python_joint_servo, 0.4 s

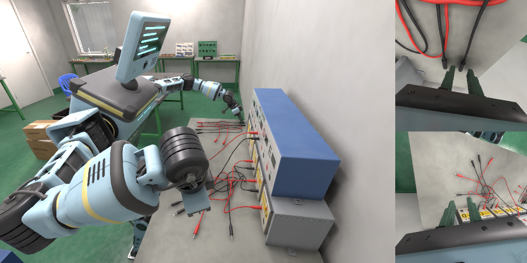R joints 134 73 -82 91 113 -103 2, 475 -429 1066, 3 34 -94, -38 88 30, 28. L joints 120 58 -110 69 91 -40 14, 670 503 827, 52 -1 -85, -1 100 -2, 28. Torso joints 377. Base. Camera 529 -728 1444, -13 85 -51, 99 14 -3
right.servo_j([2.332, 1.275, -1.424, 1.581, 1.975, -1.797, 0.043])
right.gripper.move(0.028)
left.servo_j([2.086, 1.019, -1.927, 1.199, 1.591, -0.704, 0.241])
left.gripper.move(0.028)
torso.move(0.377)
base.move(0.000, 0.000, 0.000)

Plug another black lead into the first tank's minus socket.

left.servo_j([2.057, 1.013, -1.923, 1.186, 1.590, -0.678, 0.236])
